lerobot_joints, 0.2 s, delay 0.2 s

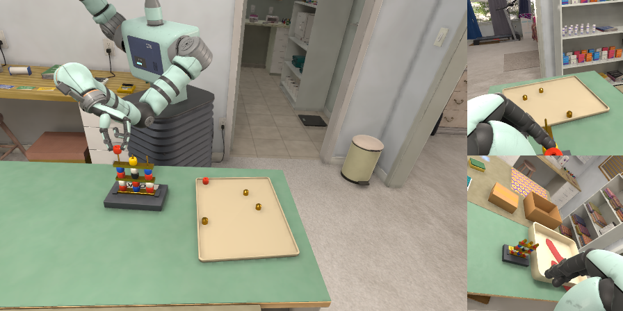R joints 151 47 -85 89 -108 112 -142, 406 4 474, 0 0 -100, 100 0 0, 81, tips 13 -10 103, 18 89 104, 3 90 105. L joints 58 -1 23 89 -16 -148 165, 540 392 170, 43 48 -77, 74 -67 0, 7, tips 13 -25 105, 13 -52 105, 6 -37 56. Torso joints 238. Base. Camera 882 936 536, -73 -44 -53, -56 82 9
{"right_j1.pos": 150.6, "right_j2.pos": 46.9, "right_j3.pos": -85.1, "right_j4.pos": 88.8, "right_j5.pos": -107.8, "right_j6.pos": 111.6, "right_j7.pos": -142.3, "right_grip.pos": 100, "right_thumb_x.pos": 12.6, "right_thumb_y.pos": -10.3, "right_thumb_z.pos": 103.3, "right_index_x.pos": 17.8, "right_index_y.pos": 89.0, "right_index_z.pos": 104.3, "right_middle_x.pos": 3.4, "right_middle_y.pos": 89.6, "right_middle_z.pos": 105.3, "left_j1.pos": 58.4, "left_j2.pos": -0.7, "left_j3.pos": 23.5, "left_j4.pos": 88.9, "left_j5.pos": -15.6, "left_j6.pos": -148.0, "left_j7.pos": 165.0, "left_grip.pos": 9, "left_thumb_x.pos": 12.8, "left_thumb_y.pos": -25.2, "left_thumb_z.pos": 104.9, "left_index_x.pos": 13.0, "left_index_y.pos": -52.5, "left_index_z.pos": 105.4, "left_middle_x.pos": 5.8, "left_middle_y.pos": -37.4, "left_middle_z.pos": 56.2, "t1.pos": 238.1, "forward.pos": 0.0, "left.pos": 0.0, "turn_left.pos": 0.0}

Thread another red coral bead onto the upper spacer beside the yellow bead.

{"right_j1.pos": 150.6, "right_j2.pos": 46.9, "right_j3.pos": -85.1, "right_j4.pos": 88.8, "right_j5.pos": -107.9, "right_j6.pos": 111.6, "right_j7.pos": -142.3, "right_grip.pos": 100, "right_thumb_x.pos": 12.6, "right_thumb_y.pos": -10.3, "right_thumb_z.pos": 103.3, "right_index_x.pos": 17.8, "right_index_y.pos": 89.0, "right_index_z.pos": 104.3, "right_middle_x.pos": 3.4, "right_middle_y.pos": 89.6, "right_middle_z.pos": 105.3, "left_j1.pos": 56.7, "left_j2.pos": -2.0, "left_j3.pos": 24.1, "left_j4.pos": 88.4, "left_j5.pos": -18.6, "left_j6.pos": -143.9, "left_j7.pos": 164.0, "left_grip.pos": 0, "left_thumb_x.pos": 13.4, "left_thumb_y.pos": -30.8, "left_thumb_z.pos": 103.2, "left_index_x.pos": 13.7, "left_index_y.pos": -47.2, "left_index_z.pos": 104.0, "left_middle_x.pos": 5.8, "left_middle_y.pos": -37.4, "left_middle_z.pos": 56.0, "t1.pos": 238.4, "forward.pos": -0.1, "left.pos": 0.0, "turn_left.pos": 0.0}
